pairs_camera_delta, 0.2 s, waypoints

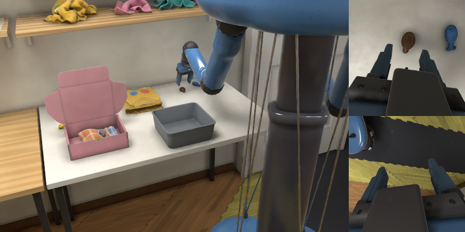R 694 -9 1730, 3 88 48, 18 -48 86, 81. L 51 -188 1883, -13 66 74, 91 -22 36, 54. Base. Camera 1584, -3 -88 -48

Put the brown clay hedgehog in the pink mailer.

R: position x=+0 y=+0 z=+0 rotation rx=+0.1 ry=+0.0 rz=+0.0 | L: position x=-2 y=+7 z=+11 rotation rx=+0.7 ry=+0.7 rz=+0.2
